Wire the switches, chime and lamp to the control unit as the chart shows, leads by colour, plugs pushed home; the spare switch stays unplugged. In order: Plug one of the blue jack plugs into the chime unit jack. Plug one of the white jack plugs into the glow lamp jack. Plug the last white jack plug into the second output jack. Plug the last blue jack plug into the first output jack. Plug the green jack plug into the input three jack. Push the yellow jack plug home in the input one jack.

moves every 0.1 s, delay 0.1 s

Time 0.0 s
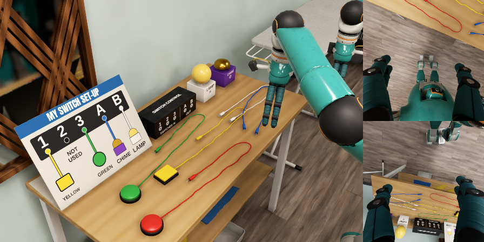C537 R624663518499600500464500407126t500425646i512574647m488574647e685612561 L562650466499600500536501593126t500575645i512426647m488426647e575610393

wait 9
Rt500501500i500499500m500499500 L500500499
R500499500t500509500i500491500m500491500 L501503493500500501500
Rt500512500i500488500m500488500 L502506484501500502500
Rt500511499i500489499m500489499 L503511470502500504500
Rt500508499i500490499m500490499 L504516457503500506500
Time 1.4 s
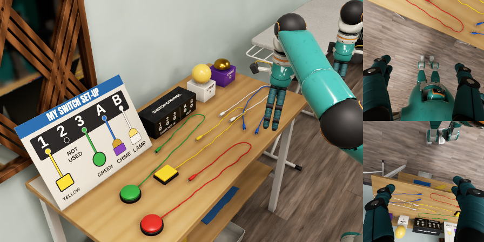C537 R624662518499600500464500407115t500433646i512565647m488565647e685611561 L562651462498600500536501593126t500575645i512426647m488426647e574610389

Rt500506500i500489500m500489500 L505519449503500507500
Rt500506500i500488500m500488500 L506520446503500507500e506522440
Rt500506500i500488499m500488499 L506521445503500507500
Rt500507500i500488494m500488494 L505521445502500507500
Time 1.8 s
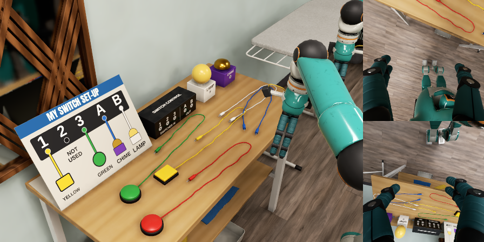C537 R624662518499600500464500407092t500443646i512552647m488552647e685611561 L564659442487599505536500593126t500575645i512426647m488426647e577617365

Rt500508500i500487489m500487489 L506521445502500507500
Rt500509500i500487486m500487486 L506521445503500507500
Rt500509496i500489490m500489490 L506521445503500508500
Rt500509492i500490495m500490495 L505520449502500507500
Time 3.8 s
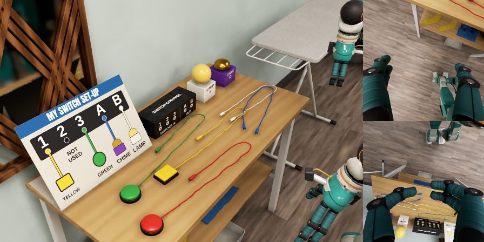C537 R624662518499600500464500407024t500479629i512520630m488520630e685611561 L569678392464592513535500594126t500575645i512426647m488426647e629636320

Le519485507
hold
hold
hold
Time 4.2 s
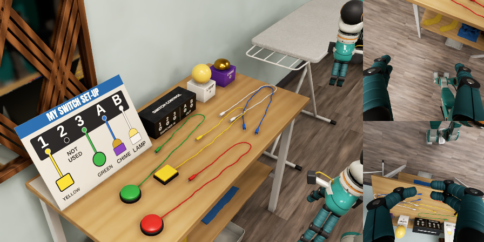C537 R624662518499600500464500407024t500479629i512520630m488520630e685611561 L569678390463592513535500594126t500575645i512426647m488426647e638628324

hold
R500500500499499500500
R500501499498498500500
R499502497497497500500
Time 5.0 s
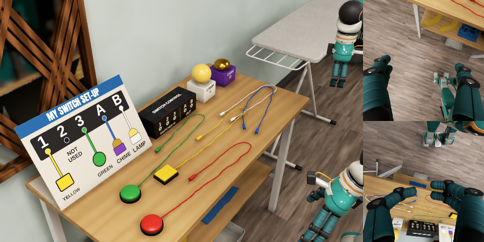C537 R623663516499600493471493405024t500479629i512520630m488520630e685612562 L569678390463592514535500594126t500575645i512426647m488426647e638628324

R497504491489491502500e504505505
R497504490488490503500e504506506
R496503489487489505500e505508507
R495502489486489506500e506508507
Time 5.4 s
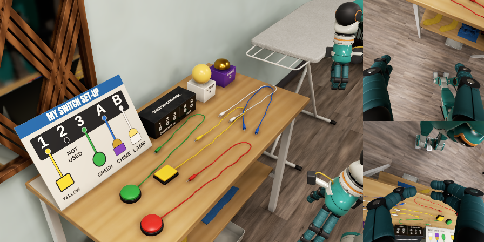C537 R622665512498598478484478404024t500479629i512520630m488520630e687614564 L569678390463592514535500594126t500575645i512426647m488426647e638628324

R494502488485489507500e506509507
R492500488484488509500e506510508
R491499488483488511500e506511509
R489497488483489513500e506512509
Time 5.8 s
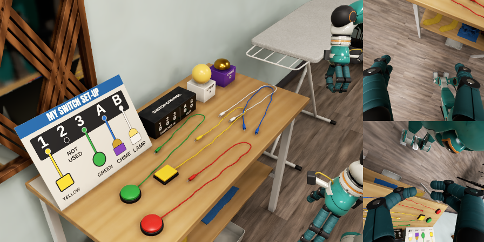C537 R619665506494590456504456410024t500479629i512520630m488520630e689618567 L569678390463592514535500594126t500575645i512426647m488426647e638628324

R487496489483491515500e506513509
R485494491483492517500e506514510
R483492493483493519500e506514510 L499500500500500501500
R481492496484495521500e505516510
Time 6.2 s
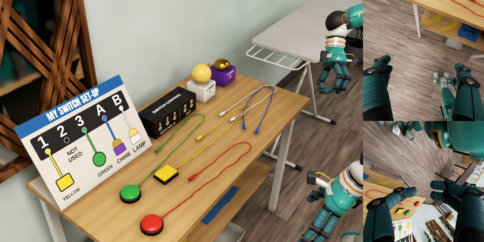C537 R614663501485573434528439426024t500479629i512520630m488520630e691623571 L569678390463592514535500594126t500575645i512426647m488426647e638628324

R479492499485498522500e505518510
R478492503486500523500e505518510
R476493506488503523500e504518510
R474496510490506523500e503519510
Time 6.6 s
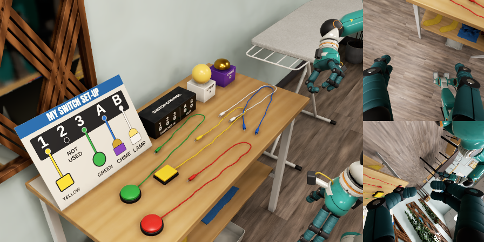C537 R605659500469548418551436443024t500479629i512520630m488520630e693630575 L569678390463592514535501594126t500575645i512426647m488426647e638628324

R473499513492508522500e503520510
R473502517495510521500e501520509
R473507520498512520500e500520508
R474513522501514517500e499520508
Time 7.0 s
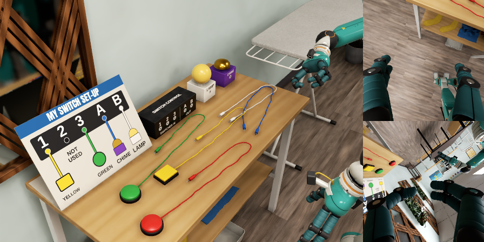C537 R593658505448524418564448444024t500479629i512520630m488520630e693638579 L569678390463592514535501594126t500575645i512426647m488426647e638628324

R475519523503515514500e498520507
R477524524506515511500e498520507
R479530524509516508500e497519506
R481532523511515506500e495516505
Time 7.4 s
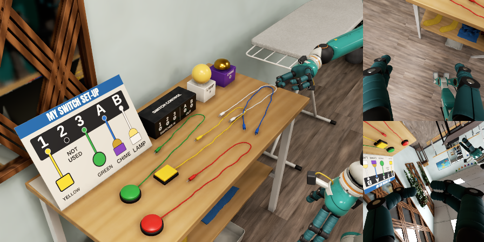C537 R581665516428514432560464429024t500479629i512520630m488520630e693647582 L569678390463592514535501594126t500575645i512426647m488426647e638628324

R483533522514514503500
R485530521517514500500
R488526521519513498500e493508502
R491522521521510496500e495504502
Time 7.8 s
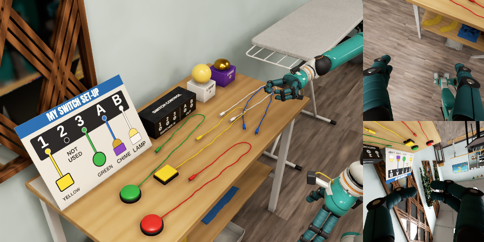C537 R573679526414521453544483412024t500479629i512520630m488520630e690654584 L569678390463592513535501594126t500575645i512426647m488426647e638628324

R495521519522507493500e493502501
R498519517523505491500e492500501
R503519514523502489500e493499501
R508520511522499487500
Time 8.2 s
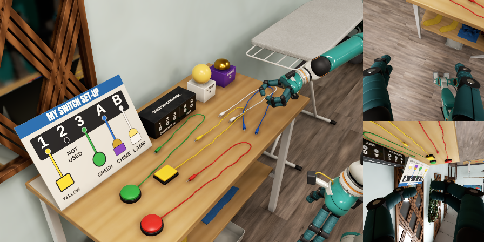C537 R570689535412540473533509406024t500479629i512520630m488520630e687655585 L569678390463592513535501594126t500575645i512426647m488426647e638628324

R513521507521496485500
R517521504520493484500
R520520501519490483500
R523517499517488482500e491496500
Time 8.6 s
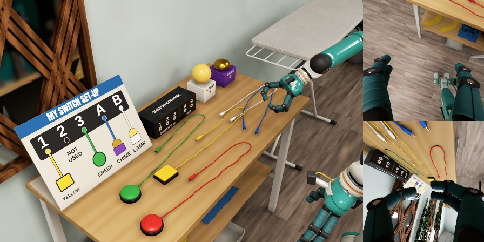C537 R576698539424564485542530415024t500479629i512520630m488520630e685654585 L569678390463592513535501594126t500575645i512426647m488426647e638628324

R525515497515486482500e492495500
R527512496513484483500e495495500
R528511495511483483500e494497500
R528508495510483484500e494497500
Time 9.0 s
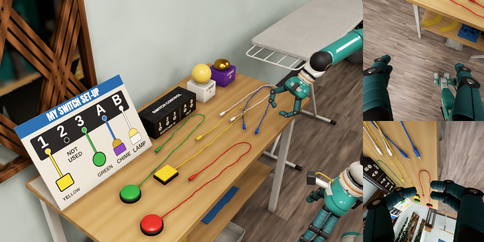C537 R587706538446583489567534434024t500479629i512520630m488520630e682653585 L569679390463592513535501594126t500575645i512426647m488426647e638628324

R528506495508482485500e494497499
R527504495507482486500e496497500
R525502495506483487500e494498500
R524501495504484487500e494497500
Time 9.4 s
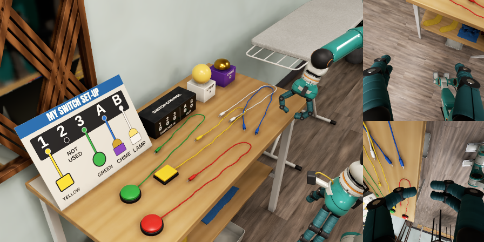C537 R600709536469594490588524458024t500479629i512520630m488520630e680651584 L569678390463592514535501594126t500575645i512426647m488426647e638628324

R522499496503486489500
R520498497502487490500
R517498497502488491500
R514498498501490493500
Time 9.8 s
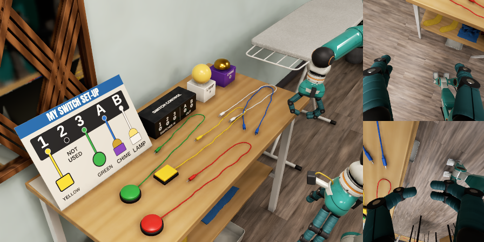C537 R612708534489599490598509482024t500479629i512520630m488520630e678650584 L569678390463592513535501594126t500575645i512426647m488426647e638628324

R512498499501492494500
R509498499500493495500
R506499499500495497500e499496499
R503500500
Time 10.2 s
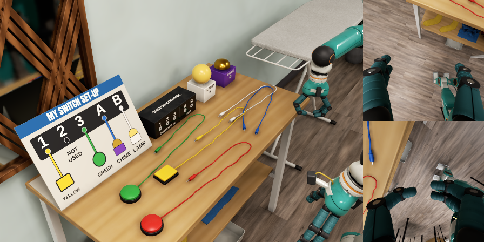C537 R616708534497599490600502493024t500479629i512520630m488520630e677650584 L569678390463592513535501594126t500575645i512426647m488426647e638628324

hold
hold
R500500500
B503502498
B511506493
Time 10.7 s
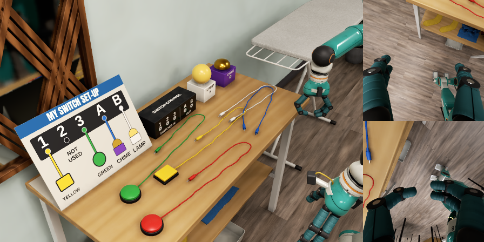C537 R617708534499600490600501495024t500479629i512520630m488520630e677649584 L569678390463592514535501594126t500575645i512426647m488426647e638628324

B521511486
B532517479
B542522473
B549525469
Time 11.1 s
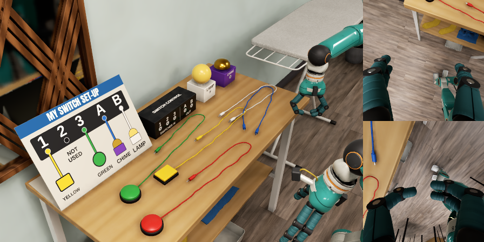C537 R612707535498600490600501491024t500479629i512520630m488520630e674649583 L559678393463592515539501592126t500575645i512426647m488426647e624628324

B554527465
B557529463
B559529462
B557529463
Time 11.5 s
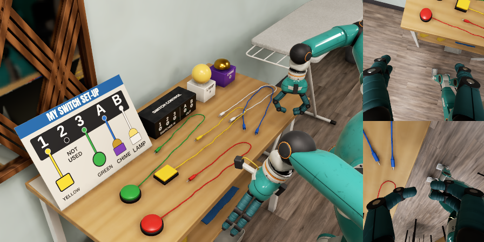C537 R596707539497600491598501481024t500479629i512520630m488520630e663649580 L528678404465592519548501588126t500575645i512426647m488426647e587628328

B554527465
B548525468
L502499500 B541521473
B532516479
